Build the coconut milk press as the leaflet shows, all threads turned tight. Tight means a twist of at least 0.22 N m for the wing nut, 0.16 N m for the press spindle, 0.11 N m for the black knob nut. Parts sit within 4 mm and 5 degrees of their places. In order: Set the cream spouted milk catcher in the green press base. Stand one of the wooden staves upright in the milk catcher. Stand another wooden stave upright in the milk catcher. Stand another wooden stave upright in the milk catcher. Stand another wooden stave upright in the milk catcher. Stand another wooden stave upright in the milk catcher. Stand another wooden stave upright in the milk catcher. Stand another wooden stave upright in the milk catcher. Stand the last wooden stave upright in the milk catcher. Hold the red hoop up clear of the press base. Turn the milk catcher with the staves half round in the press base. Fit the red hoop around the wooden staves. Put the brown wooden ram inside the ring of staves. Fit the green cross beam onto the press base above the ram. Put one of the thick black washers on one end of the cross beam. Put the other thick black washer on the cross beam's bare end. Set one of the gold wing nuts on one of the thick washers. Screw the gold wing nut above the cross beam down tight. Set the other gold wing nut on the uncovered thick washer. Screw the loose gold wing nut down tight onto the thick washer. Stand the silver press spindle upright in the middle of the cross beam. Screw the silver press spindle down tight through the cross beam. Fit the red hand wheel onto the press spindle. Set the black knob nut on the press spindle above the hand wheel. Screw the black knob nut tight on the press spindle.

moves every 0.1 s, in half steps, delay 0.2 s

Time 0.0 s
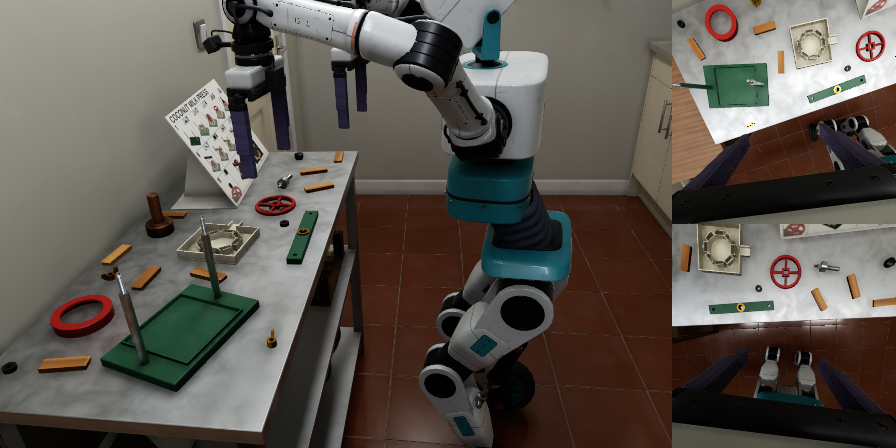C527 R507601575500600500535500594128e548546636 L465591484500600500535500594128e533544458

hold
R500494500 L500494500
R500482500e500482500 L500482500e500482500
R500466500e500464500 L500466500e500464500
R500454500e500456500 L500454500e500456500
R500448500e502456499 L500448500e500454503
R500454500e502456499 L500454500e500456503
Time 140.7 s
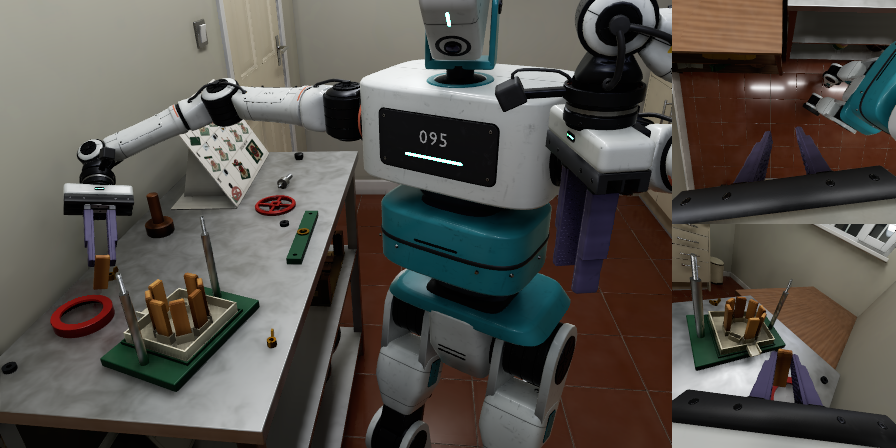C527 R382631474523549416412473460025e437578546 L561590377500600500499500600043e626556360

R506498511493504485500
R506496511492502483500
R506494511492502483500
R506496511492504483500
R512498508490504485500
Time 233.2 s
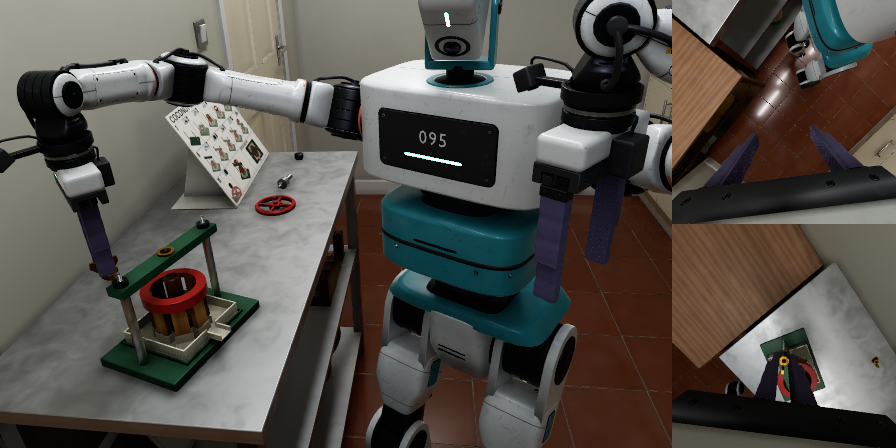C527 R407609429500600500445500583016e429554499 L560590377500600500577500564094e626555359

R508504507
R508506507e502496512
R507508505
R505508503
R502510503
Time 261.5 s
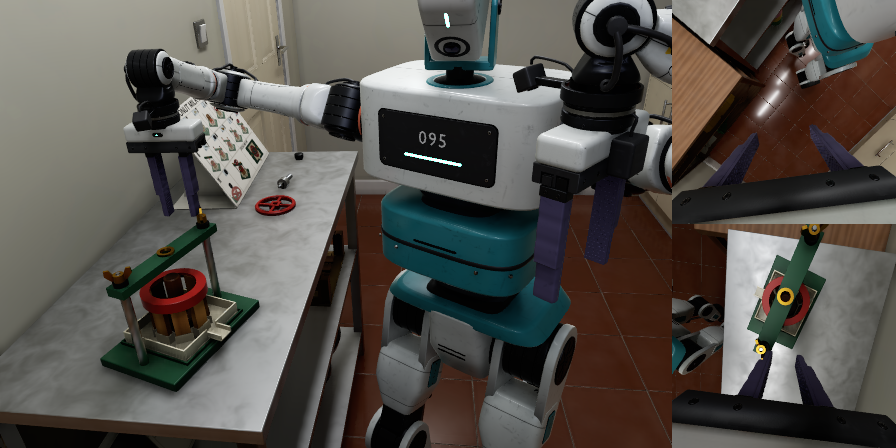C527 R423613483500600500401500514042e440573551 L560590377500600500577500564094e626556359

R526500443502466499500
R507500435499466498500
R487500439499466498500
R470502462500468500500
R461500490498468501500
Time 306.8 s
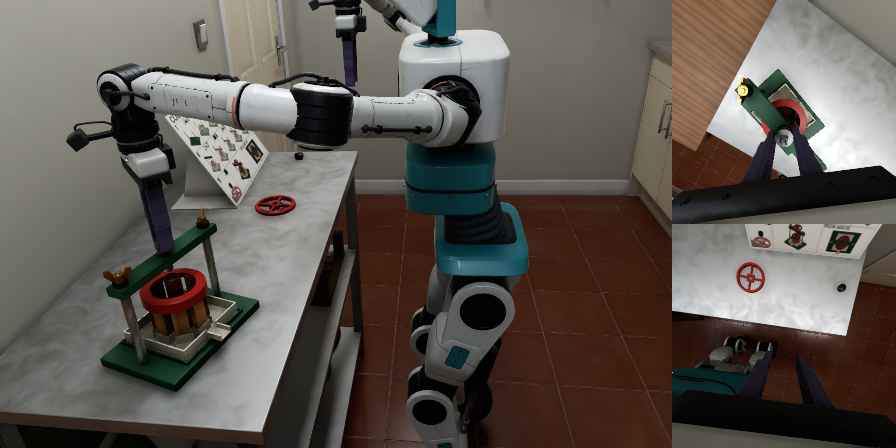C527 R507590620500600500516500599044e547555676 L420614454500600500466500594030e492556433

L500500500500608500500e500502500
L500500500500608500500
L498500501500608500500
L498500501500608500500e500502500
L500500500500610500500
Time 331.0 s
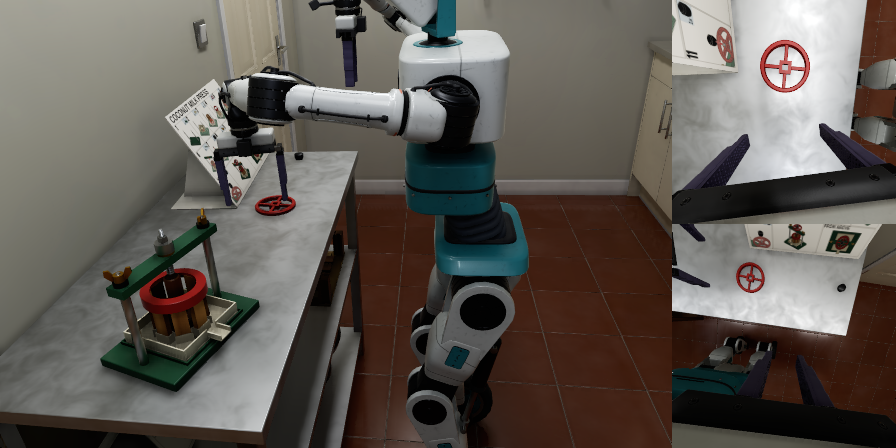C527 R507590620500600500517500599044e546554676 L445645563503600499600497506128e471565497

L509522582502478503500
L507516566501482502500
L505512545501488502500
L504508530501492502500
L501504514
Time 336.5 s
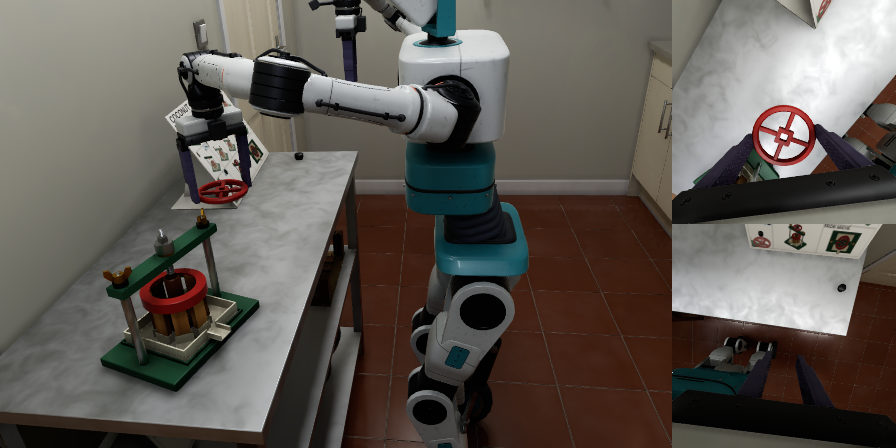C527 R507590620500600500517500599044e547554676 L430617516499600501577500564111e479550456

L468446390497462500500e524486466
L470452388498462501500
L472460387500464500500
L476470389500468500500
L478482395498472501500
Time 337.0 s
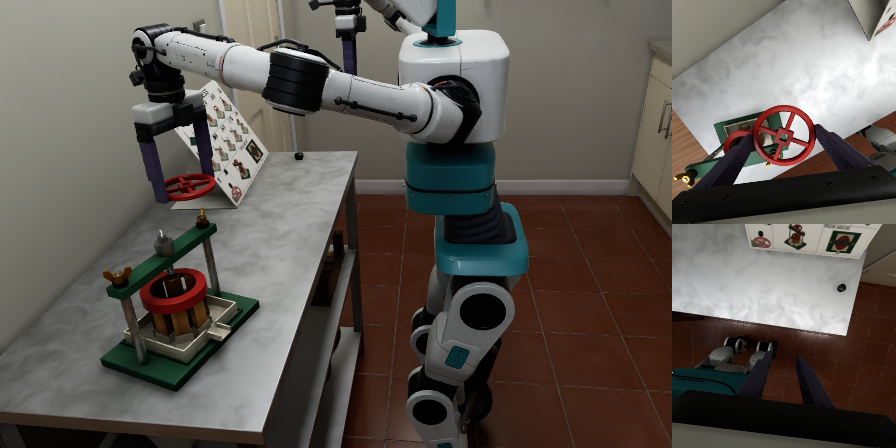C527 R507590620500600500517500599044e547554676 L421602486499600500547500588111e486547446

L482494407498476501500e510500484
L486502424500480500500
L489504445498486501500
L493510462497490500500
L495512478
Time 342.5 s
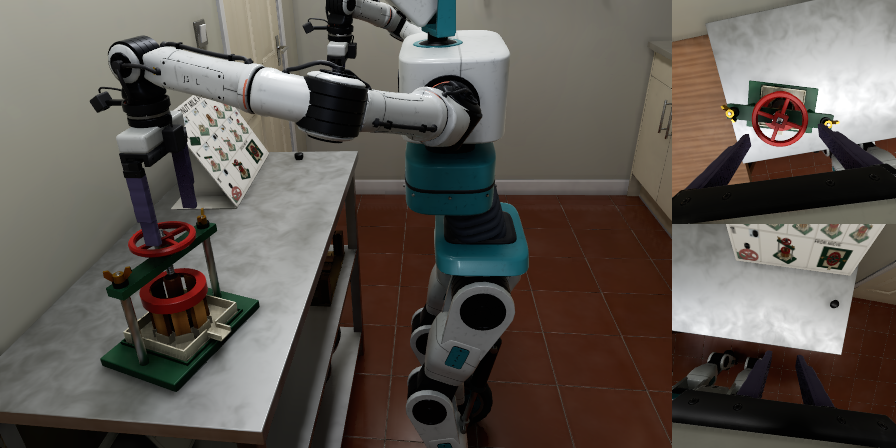C527 R495608629490599506515495599047e550564679 L428603455499600500520500598122e498552430

R444568590502490503500 L594484560500498497500e535496477
R445564595501490502503 L596486572500498497493e523496487
R445564595500490497500 L596484579e515492493
R444568590499488493500 L599480577502498496500e510486500
R445566582498486491500 L598480568e508482504
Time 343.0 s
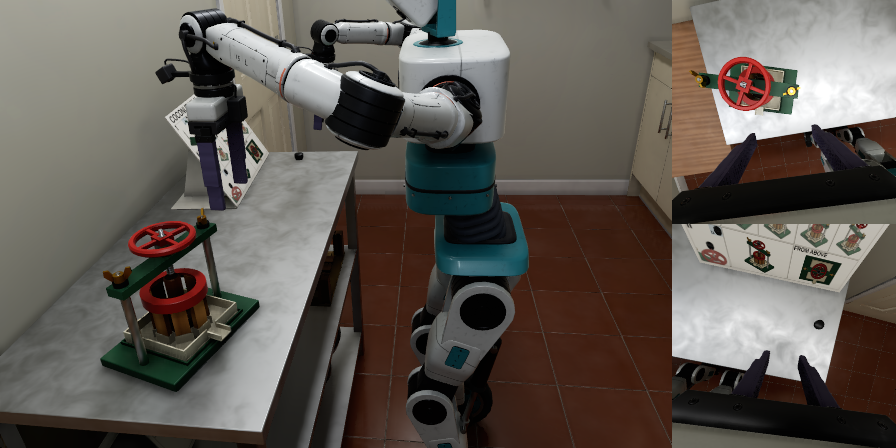C527 R480628652486599507507494600052e556572681 L452597469498600499519501598101e508552422

R449562574497486492500 L590482559
R455552559495488491500e450502486 L579482547
R464544544495490491500 L566484534500498497500
R471532531497492492500 L551488523
R479522519498494494500 L537490514
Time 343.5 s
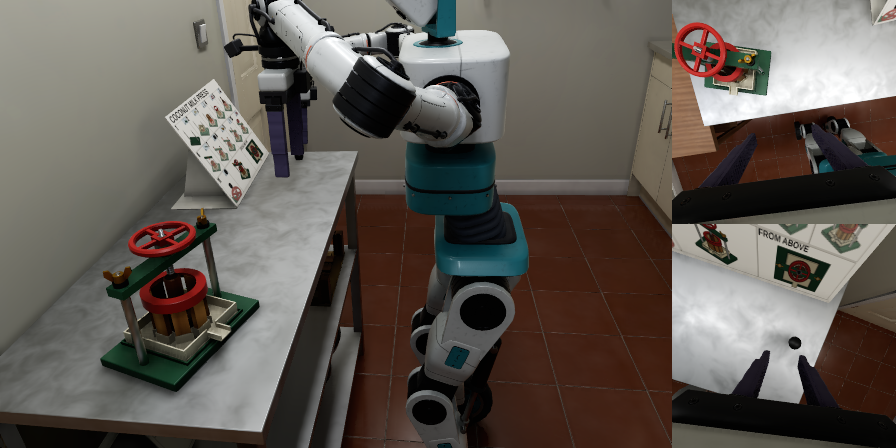C527 R465647675496600502494498600052e542574678 L479592487498600499517501598101e511547423

R487510510499498496500 L522494508
hold
hold
R500500500
hold
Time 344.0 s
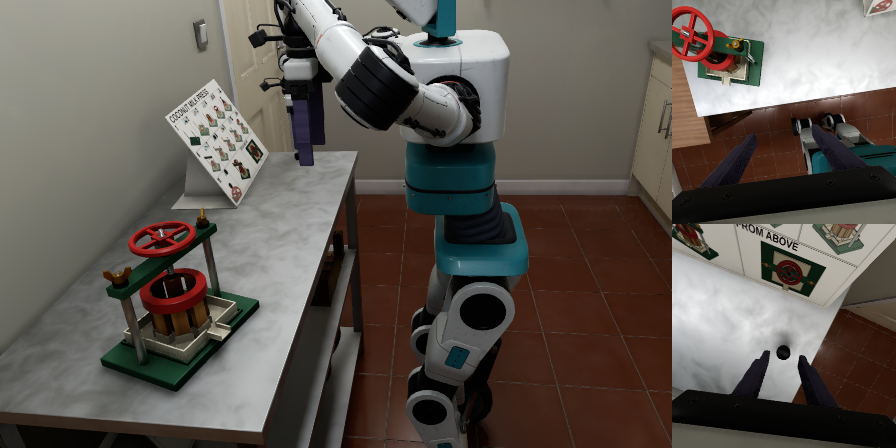C527 R462651679501600500490500600052e536576675 L485590489499600499517501599101e512545423

R500502500500496500500
R500506500500492500500
R497514500500486500500
R497520500501480502500
R499524498501476502500
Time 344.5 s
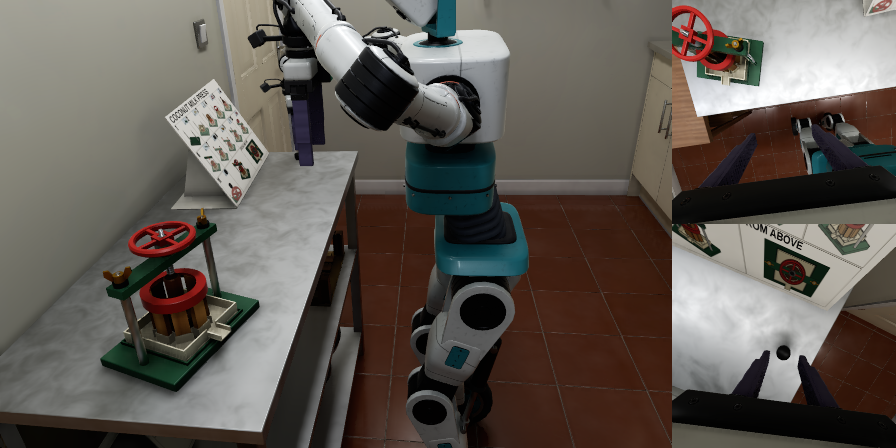C527 R462652679500600500486500599052e536576675 L485590489500600500517500599101e511545423

R502526499500476500500
R499526498498480501500
R500524500498488501500
R500520500500494500500
R498512501
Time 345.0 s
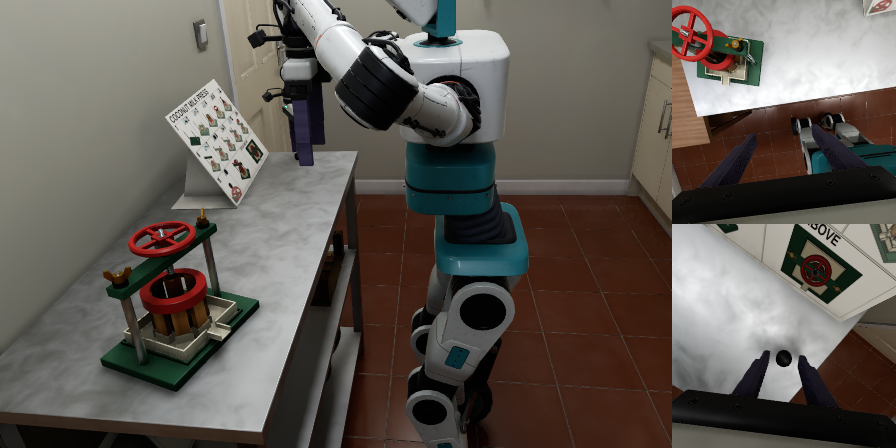C527 R462660678500600500465500594052e536579675 L485590489500600500517500599101e511545423

R500506500
hold
hold
R500500500500500500466
hold
hold
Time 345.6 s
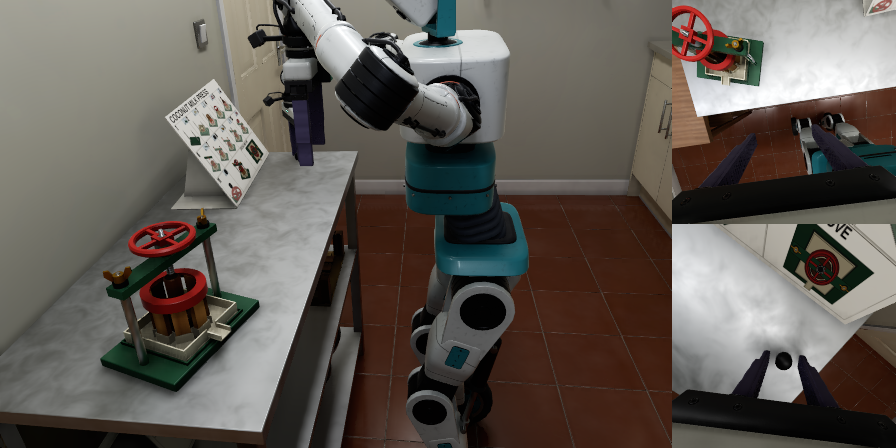C527 R461662678500600500465500594052e535579675 L485590489500600500517500599101e511545423

hold
hold
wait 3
R500494500
R499486498
R496474495
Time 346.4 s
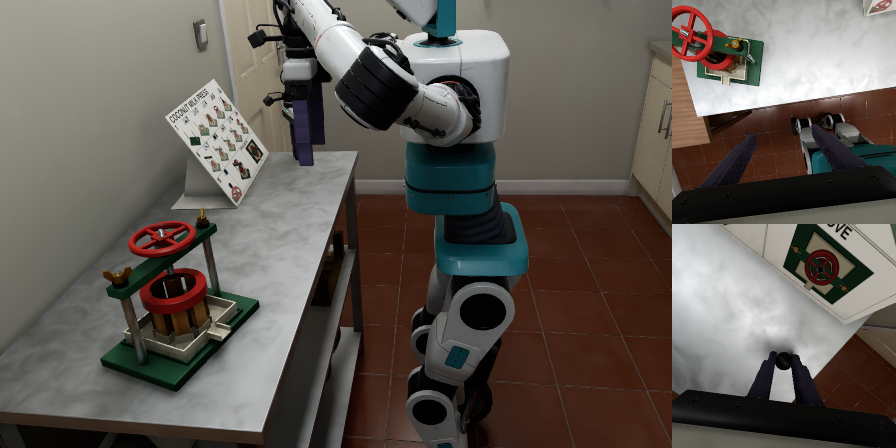C527 R461662678500600500465500594028e535579675 L485590489499600500517500599101e511545423

R491460492500498500500
R487442487
R482426481500496500500e487470493
R477410477500496500500
R474400474500496500500
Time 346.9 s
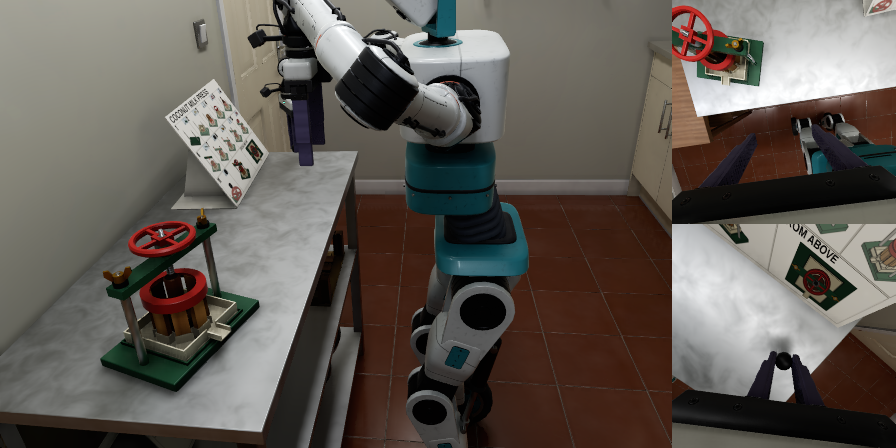C527 R460652677499600500464500593028e535577675 L485590490500600500517500599101e511545423

R474394470499496498500
R472392468500494497500
R471390470502494499500e459450468
R471392470500496500500
R473400473500496500500
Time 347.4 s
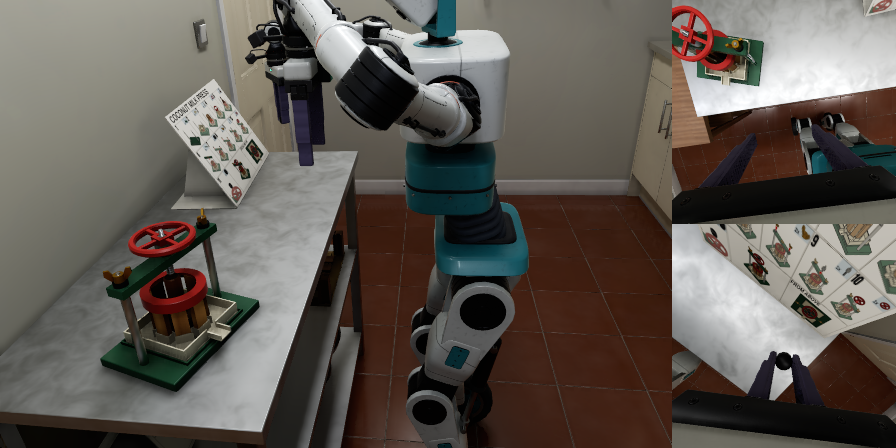C527 R453624669500600500459500591028e527567670 L485590490499600500517501599101e511545423

R476412476500496500500
R481428479500496500500
R485442484
R488460489501498502500
R493474491
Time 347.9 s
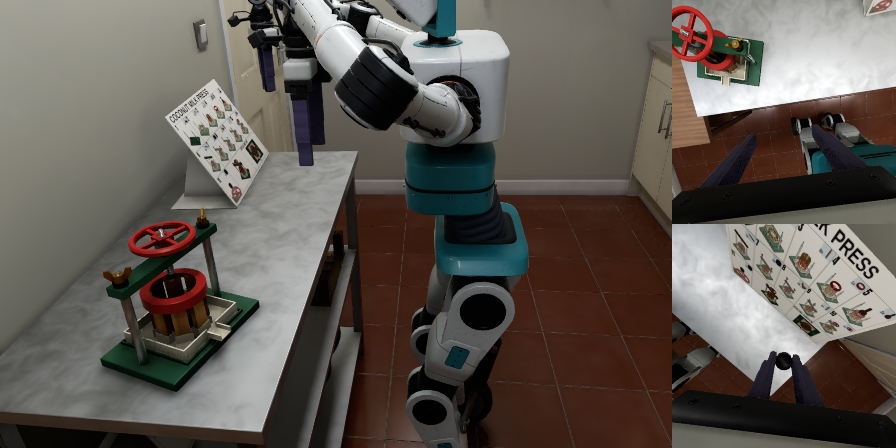C527 R445597661500600499455500590028e516553658 L485590489499600500517501599101e511545423

R496488495
hold
hold
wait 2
B500500502
B500500507
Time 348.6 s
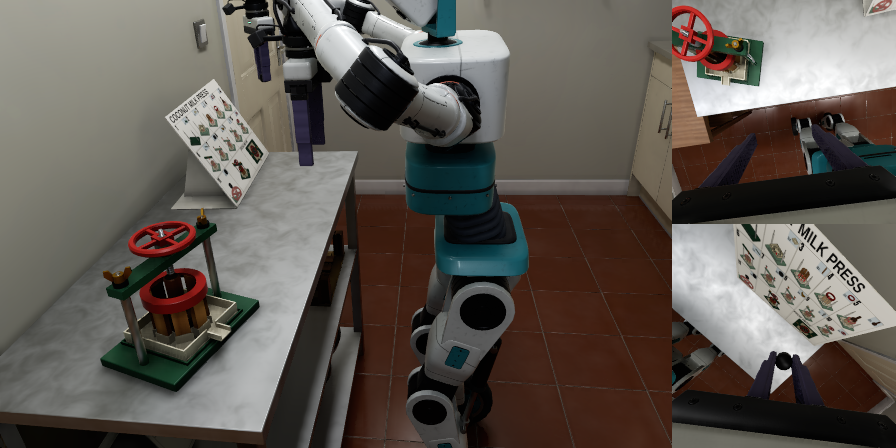C527 R444592660499600500455500589028e515552656 L485590489499600500517500599101e511545423

B500500515
B500500523
R499498498 B500500530
L502500499 B500500537
R499500498 B500500544
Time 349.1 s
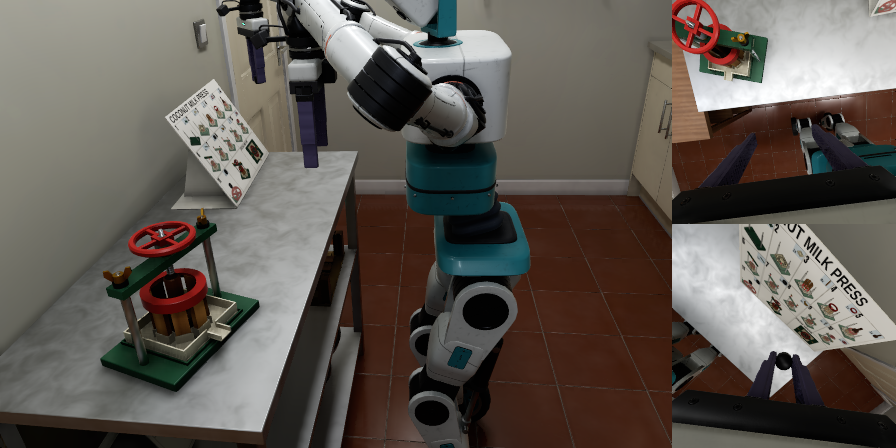C527 R438592653499600500450500587028e507552652 L488590485500600500511500599101e520545419

B500500550
B500500556
B500500562
B500500567
R499498498 L502500499 B500500570
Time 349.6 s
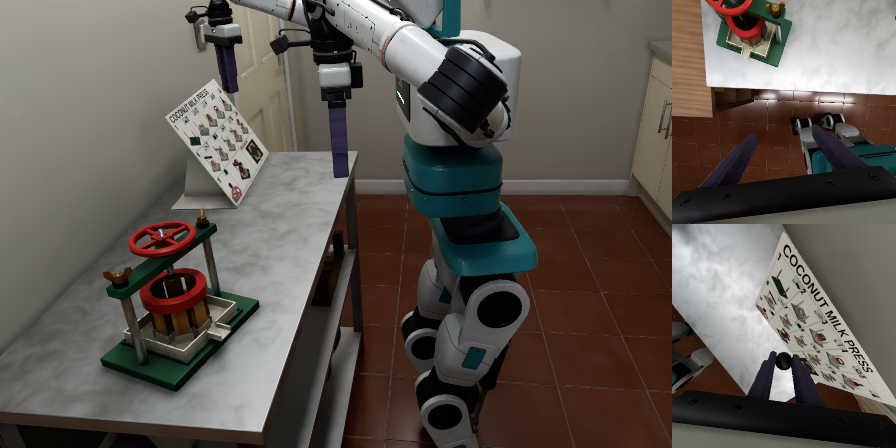C527 R419592626499600500434500576028e486552637 L501590471500600500492500600101e546546412

B500500574
B500500577
R502500499 B500500579
B500500580
B500500581
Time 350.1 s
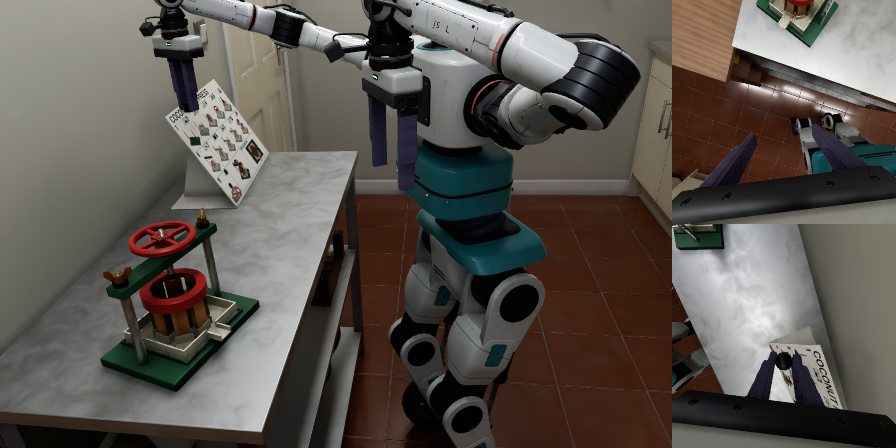C527 R401592580500600500416500554028e462551608 L524590454500600500464500593101e585546411

B500500581
B500500580
B500500578
B500500576
L500500500 B500500573
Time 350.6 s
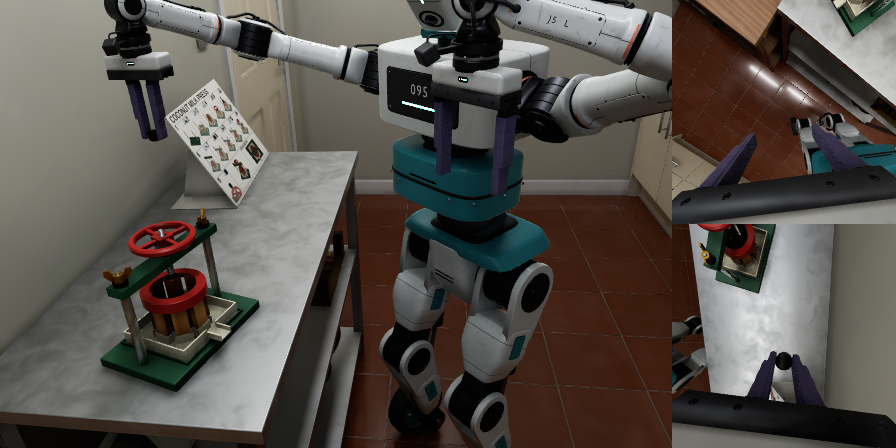C527 R398592526500600500403500525028e447552572 L554590445500600499437500578101e625546422

B500500569
B500500564
B500500559
R498500501 B500500554
B500500548
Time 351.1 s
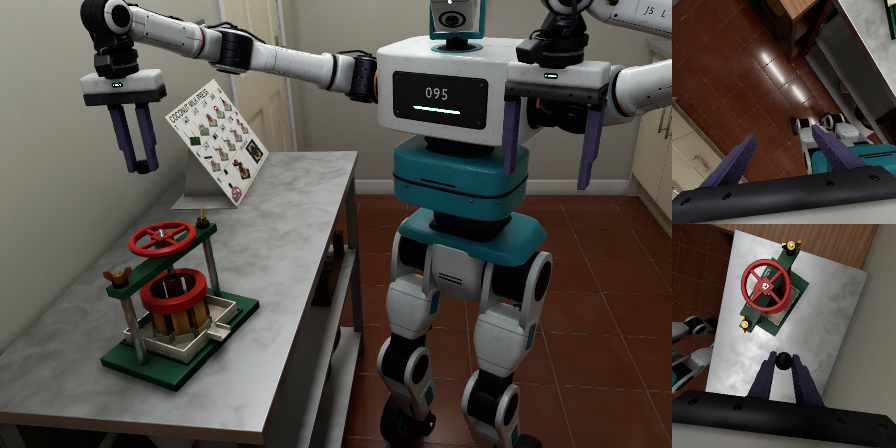C527 R409592481500600500400500498028e443552540 L580590444500600499419500558101e654546440

B500500542
R498500501 B500500535
B500500527
R498500501 L497500500 B500500519
B500500512
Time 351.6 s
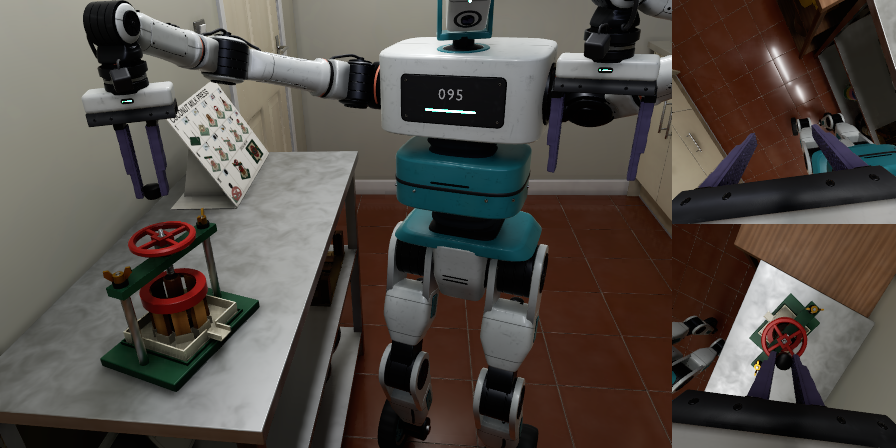C527 R420592457500600500401500483028e445552523 L596590447500600499411500545101e667546453

R497500502
hold
hold
hold
hold
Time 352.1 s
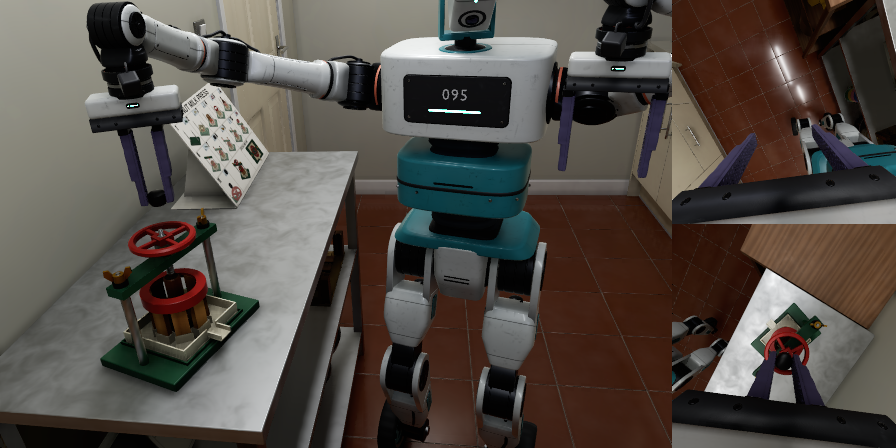C527 R423592451500600499402500479028e445552518 L599590448500600499409500541101e670546456

R500508500500498500500
R500516500500494500500
R500522500500492500500
R502526499500492500500
R502526499500492500500
R502526499502494499500
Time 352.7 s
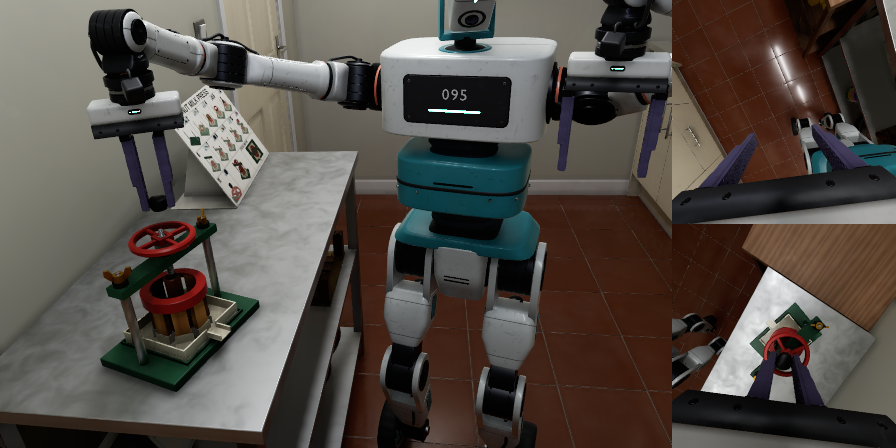C527 R423596451500600499403500475028e444554520 L599590448500600499409500541101e670546456

R502524499502494499500
R502518499500494500500
R500510500
hold
hold
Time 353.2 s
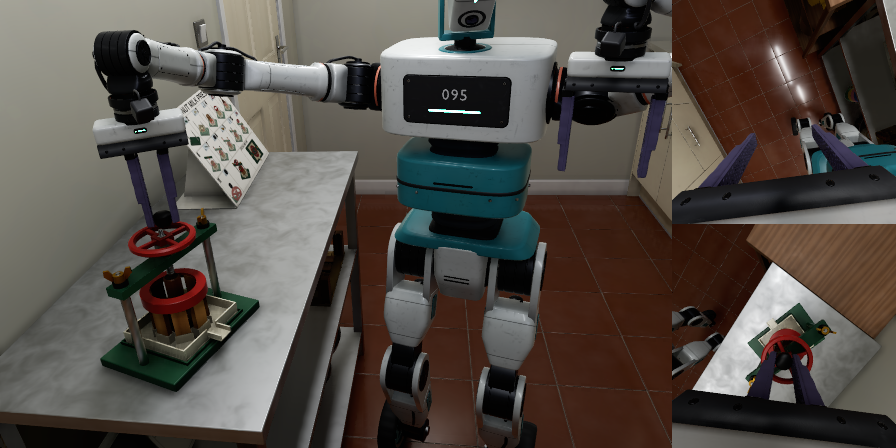C527 R424602451500600500405500469028e442557520 L599590448500600499409500541101e670546456

hold
R497500502
R494502505
R492504506
R491504507
R491504507
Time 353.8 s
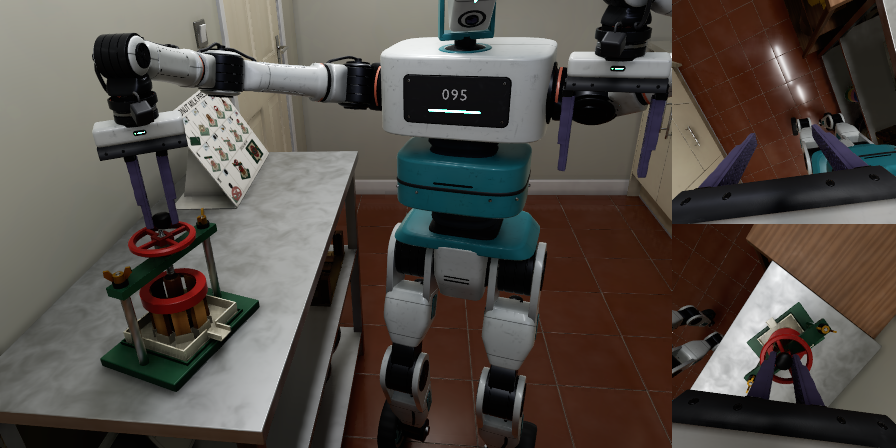C527 R423602452500600500405500469028e442557521 L599590448500600499409500541101e670546456

R493504508
R495506507
R494506505
R495508504
R498510501
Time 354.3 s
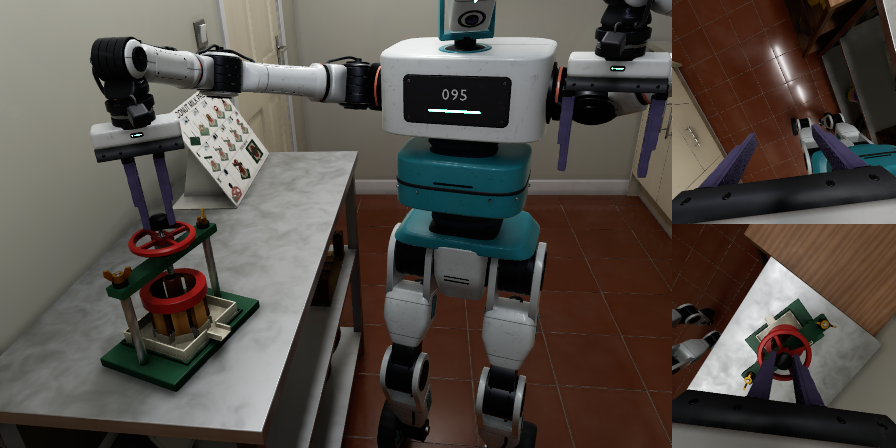C527 R421604454500600500405500469028e441558523 L599590448500600499409500541101e670546456

R500512500
R500512500
R500510500
R500510500
hold
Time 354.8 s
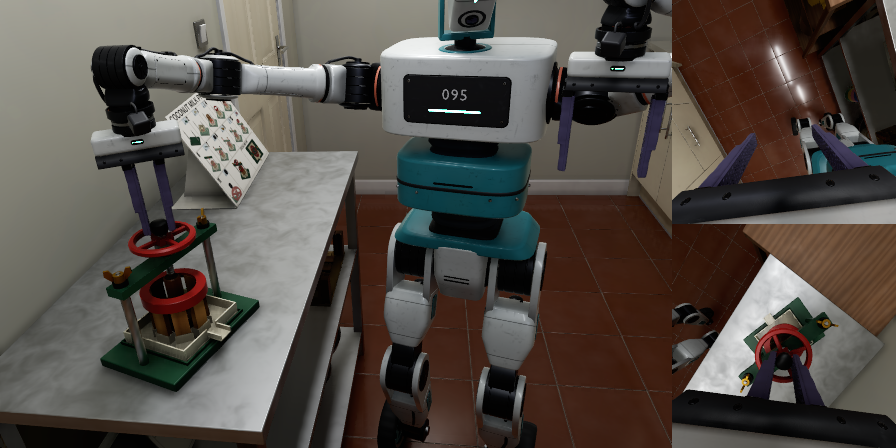C527 R420607454500600500405500469028e440560524 L599590448500600499409500541101e670546456

R500500500
hold
hold
hold
hold
hold
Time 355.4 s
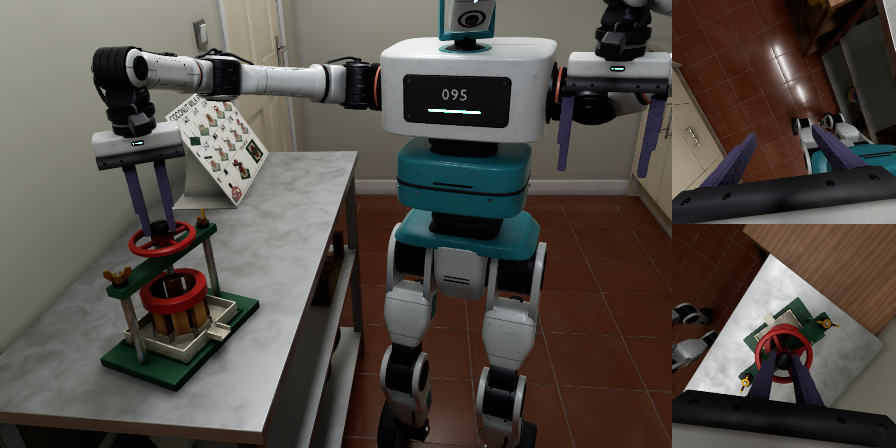C527 R420607454500600500405500469028e440560524 L599590448500600499409500541101e670546456

R500500500500506500500
R500500500500546500500
R498500501500588500500
R498500501500604500500
R498502501500606500500e500496500
R500500500500608500500
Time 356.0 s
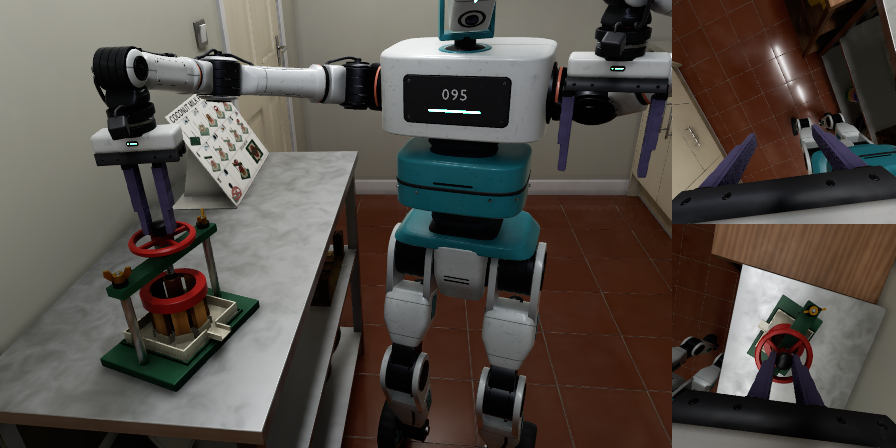C527 R420607454500600500403500523028e440560524 L599590448500600499409500541101e670546456

R500500500500608500500
R500500500500608500500
R500500500500608500500e501494504
R500500500499608498500
R500500500499608498500
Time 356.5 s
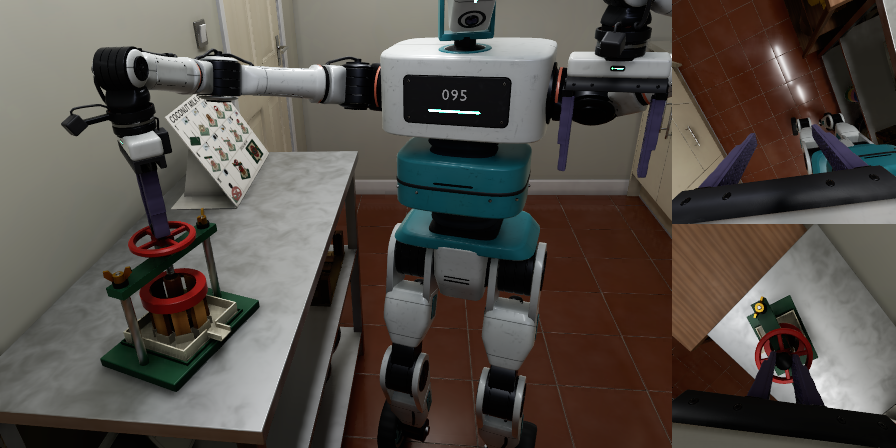C527 R420607454500600500461500592028e440560524 L599590448500600499409500541101e670546456

R500500500500608500500
R500500500499608498500
R500500500499608498500e500496503
R500500500500606500500
R500500500500592500500
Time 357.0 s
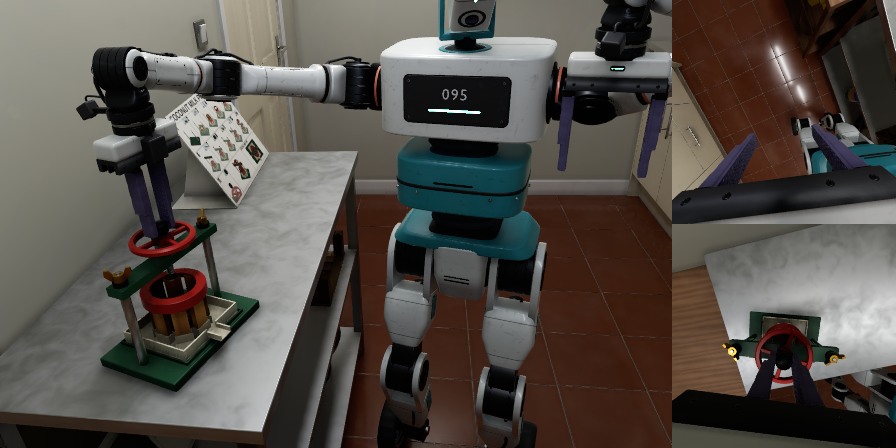C527 R420607454500600500567500574028e440559524 L599590448500600499409500541101e670546456

R500500500500572500516
R500500500500542500500
hold
R500500500500502500500
hold
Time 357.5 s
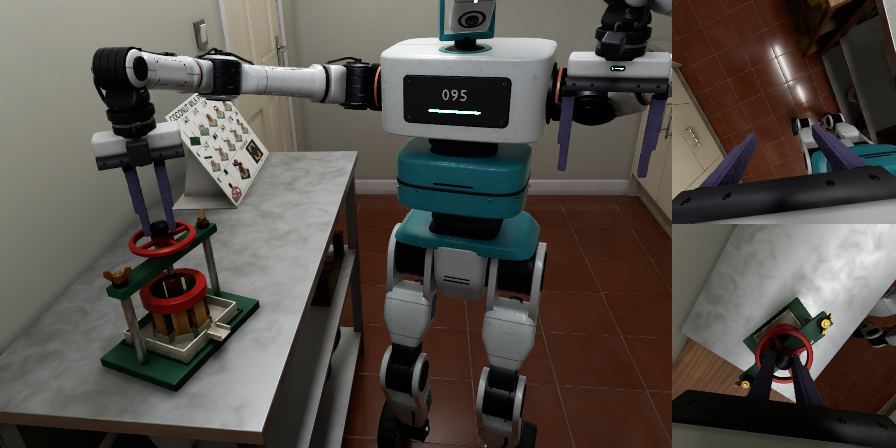C527 R420607454500600500596500528028e440560524 L599590448500600499409500541101e670546456

hold
R500500500500492500500
R500500500500454500500e501492504
R500502500500412500500
R500500500500396500500
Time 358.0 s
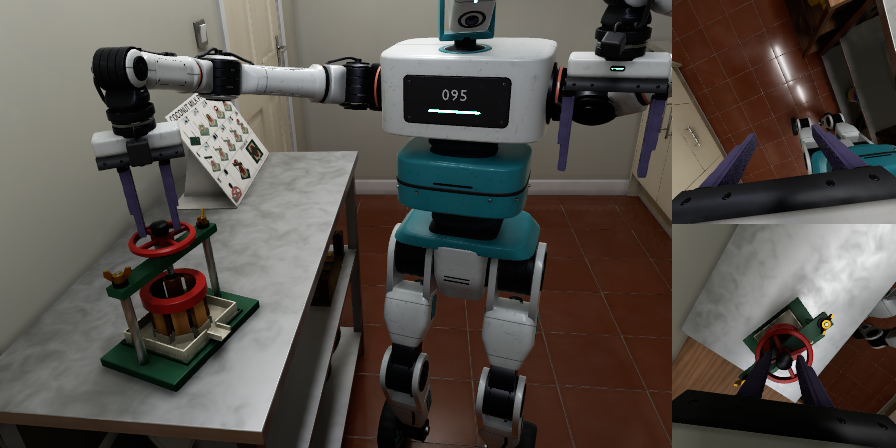C527 R420607454500600500594500535044e440560524 L599590448500600499409500541101e670546456

R500500500500392500500
R499500498500392500500
R500500500500392500500e500498500
R500500500500392500500
R500500500500392500500
